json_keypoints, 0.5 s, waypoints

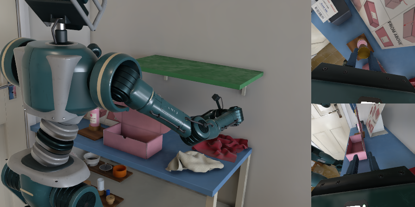R 546 -238 189, 2 94 -33, 100 -2 1, 28. L 532 309 231, 16 14 -98, 64 -77 0, 30. Base. Camera -759 -839 726, 81 49 -31, 53 -85 5
{"right": {"points": [544.2, -351.3, 228.3, 522.3, -237.5, 188.7, 570.7, -238.3, 189.2]}, "left": {"points": [513.1, 292.8, 348.3, 548.3, 289.9, 230.9, 515.9, 328.5, 231.1]}, "base": [0.0, 0.0, 0.000]}

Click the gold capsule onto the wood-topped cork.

{"right": {"points": [544.2, -351.3, 228.2, 522.3, -237.5, 188.7, 570.7, -238.3, 189.2]}, "left": {"points": [512.4, 292.9, 311.2, 537.9, 301.6, 193.8, 524.9, 317.1, 193.9]}}
